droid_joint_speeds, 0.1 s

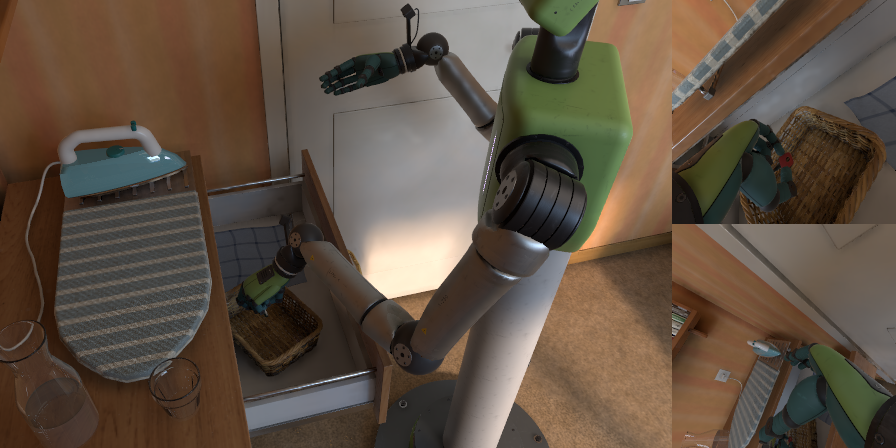R joints -6 24 26 139 59 -67 85, 452 -254 484, 47 87 -13, 81 -49 -31, 96, tips 15 -12 123, 21 106 124, 4 106 125, -13 107 122, -28 104 102. L joints 20 10 -40 86 -15 -82 71, 543 117 106, 0 0 -100, -84 -53 0, 9, tips 17 -30 107, 18 -63 108, 6 -45 63, -10 -43 56, -22 -42 51. Camera 171 916 1175, 18 -71 -68, -97 -25 0

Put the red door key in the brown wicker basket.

[0.00, 0.00, 0.00, 0.00, 0.00, 0.00, 0.00, 0.00, 0.000, 0.000, 0.000, 0.000, 0.000, 0.000, 0.000, 0.000, 0.000, 0.000, 0.000, 0.000, 0.000, 0.000, 0.000, 0.08, -0.15, -0.04, -0.25, -0.07, 0.07, 0.06, 1.00, 0.000, -0.010, -0.009, 0.000, 0.000, 0.000, 0.000, 0.000, 0.000, 0.000, 0.000, 0.000, 0.000, 0.000, 0.000]
